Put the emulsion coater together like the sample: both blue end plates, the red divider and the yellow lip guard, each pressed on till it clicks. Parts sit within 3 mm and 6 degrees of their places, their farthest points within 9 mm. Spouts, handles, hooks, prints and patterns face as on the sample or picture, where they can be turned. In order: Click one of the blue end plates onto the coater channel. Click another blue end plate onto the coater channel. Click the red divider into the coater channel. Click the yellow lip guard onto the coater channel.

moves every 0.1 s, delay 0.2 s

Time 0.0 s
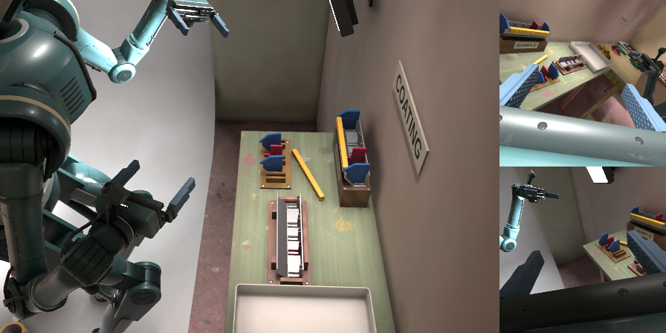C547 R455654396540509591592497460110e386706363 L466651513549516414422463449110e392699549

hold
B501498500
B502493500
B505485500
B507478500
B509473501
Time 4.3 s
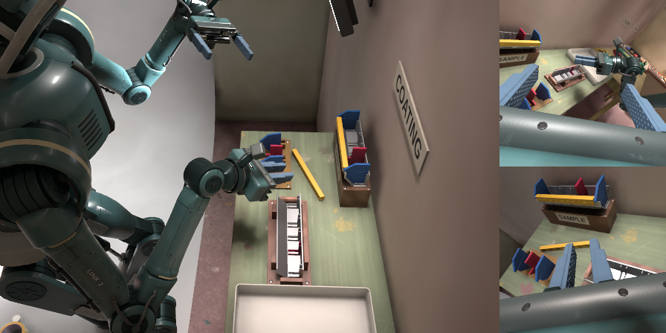C547 R515682422576546546548508413019e440703349 L482651487549516414422463449110e408698522

R499508501498503504500e539432474
R501508496498504504500e525451487
R501504501499504503500e517473501
R499503507499503502500e514486508
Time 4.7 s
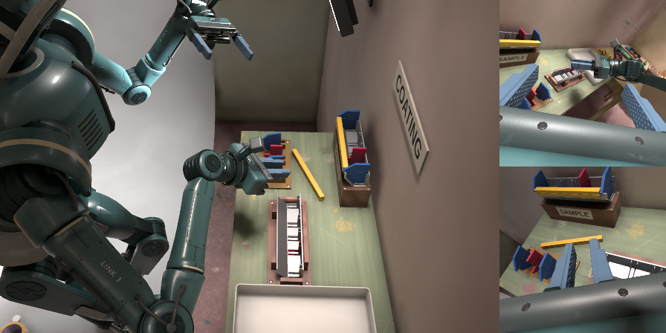C547 R515685425576550542544507411019e461674330 L482651487549516414422463449110e408699522

R499502508499502501500e511493511
R499502508499502501500
R499502508499502502500
R499501508499502502500
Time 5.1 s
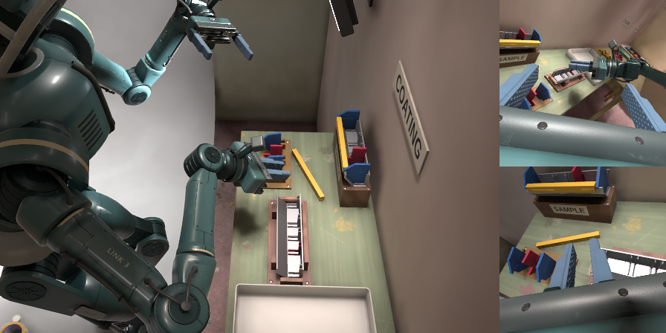C547 R515686426577552537539507408019e468666332 L482651487549516414422463449110e408699522

R499501508499503502500
R497503514498505503500
R494507529496510505500
R491510541494514508500e524499569
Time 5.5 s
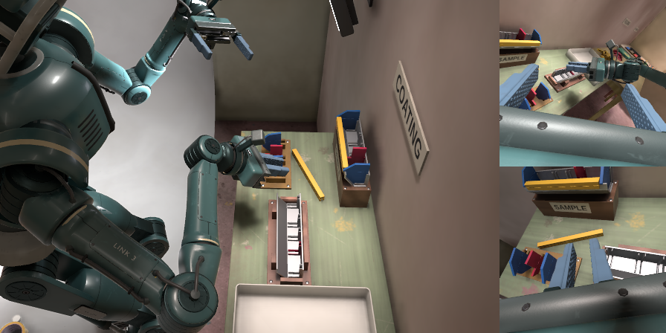C547 R515687430577555533535507407019e470667338 L482651487549516414422463449110e408698522

R489511545494515509500e524482574
R489509539495514507500e517476565
R492509527496510505500e508482546
R495508516497506504500e503489527
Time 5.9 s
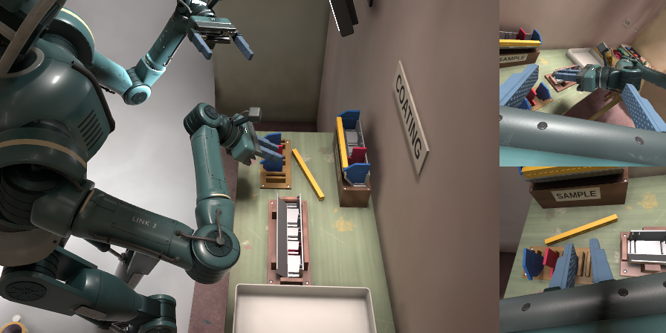C547 R511691446574565514516503401019e479666365 L482651487549516414422463449110e408698522

Re501495511
hold
R500500500
hold
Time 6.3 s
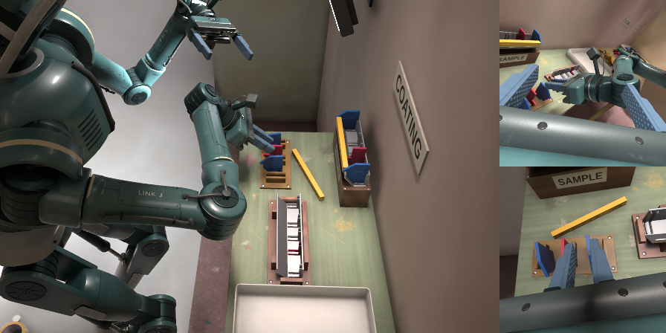C547 R509694454572570503505499400019e481660379 L482651487549516414422463449110e408699522

R501502500
R504506498501501500500e501497498
R507512497501502499500e501497498
R508516497e502494497
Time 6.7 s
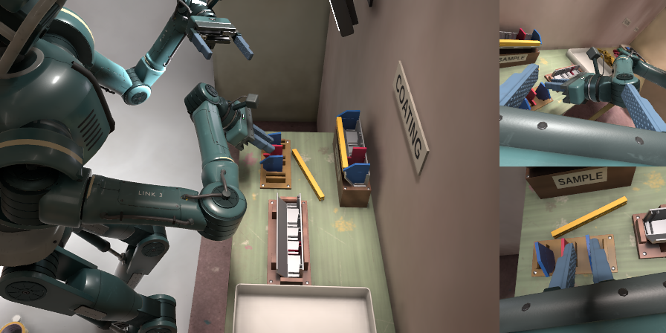C547 R509694454572570504506499400019e481661379 L482651487549516414422463449110e408699522

R507518498500501500500e502493499
R506518499e502493501
R505517500e502493502
R503513500e501495503
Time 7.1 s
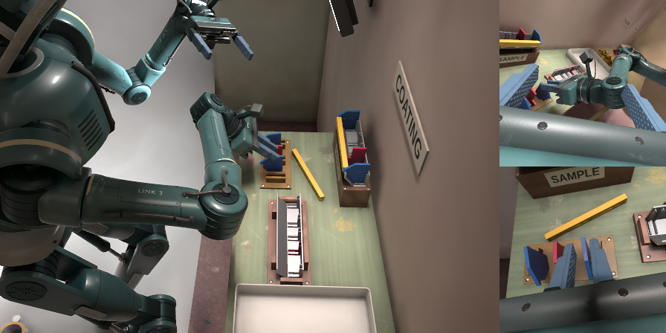C547 R512701453572569502503500400019e482658378 L482651487549516414422463449110e408698522

R502508500e501496501
hold
hold
R500500500500500500481
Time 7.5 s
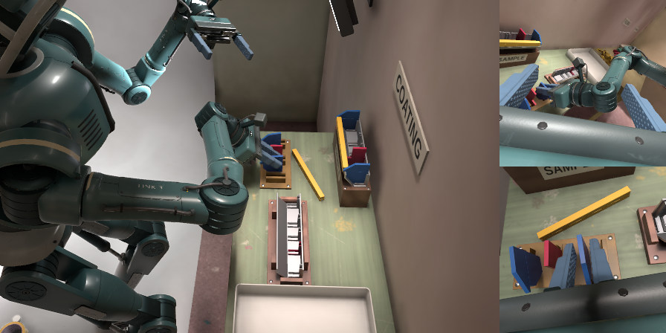C547 R514707453572569502503500400019e482656379 L482651487549516414422463449110e408699522

R500500500
hold
hold
hold
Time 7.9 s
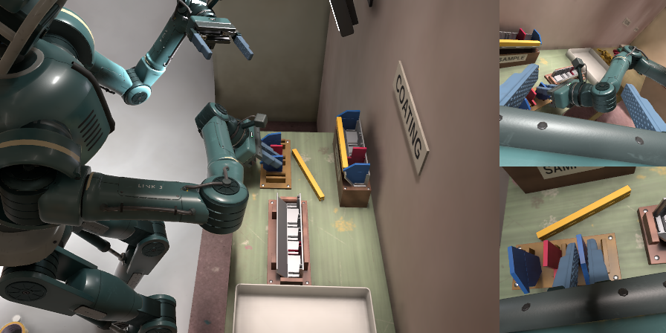C547 R514707453572569502503500400009e482656379 L482651487549516414422463449110e408699523

hold
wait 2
R500492500
R500483499
R500473493
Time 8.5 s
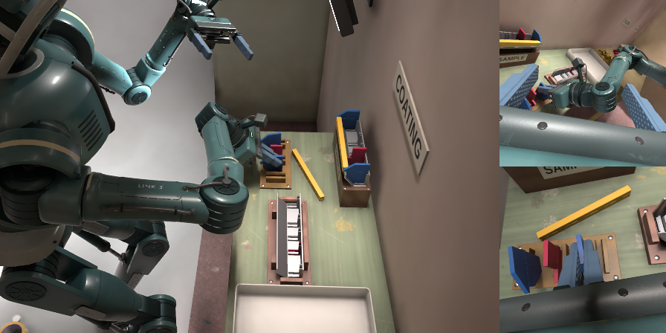C547 R514707453572569502503500400005e482656379 L482651487549516414422463449110e408699523

R501468485500501500500
R503474469500502500500
R504486455
R505494449500502500500
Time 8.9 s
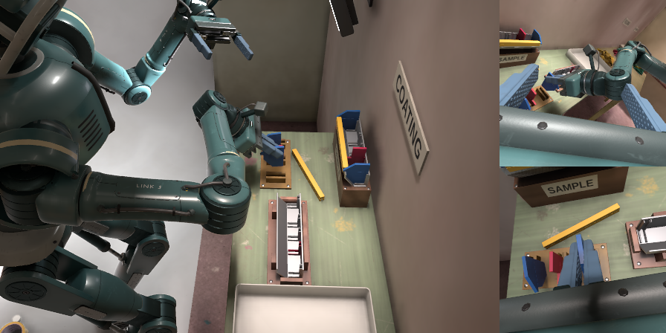C547 R514694448572569502502501400005e484651375 L482651487549516414422463449110e408699523

R505498448e492493451
R505499447499502500500e488493448
R505499448500502501500e484492451
R504499447500503501500
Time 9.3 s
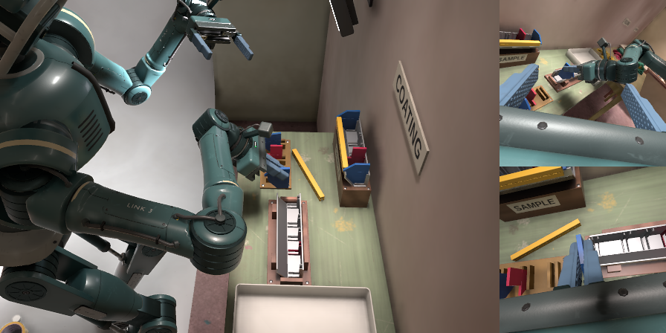C547 R516692425573569500500501400005e482647354 L482651487549516414422463449110e408699522

R504498447
R504499448500502500500
R505499448500502500500
R505499449500502500500
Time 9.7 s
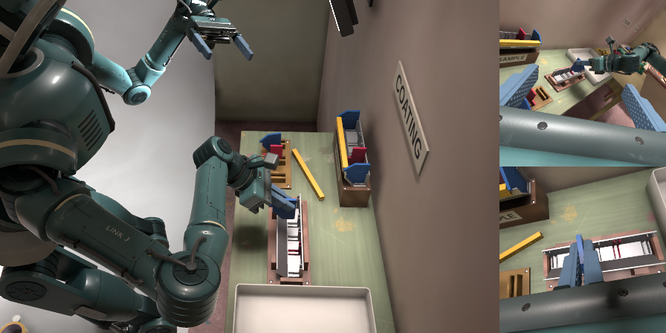C547 R518691402572569498497501400005e474644332 L482651487549516414422463449110e408699522

R505500454
R503504466500501500500
R502507480e486495488
R501505491499501500500e495497495
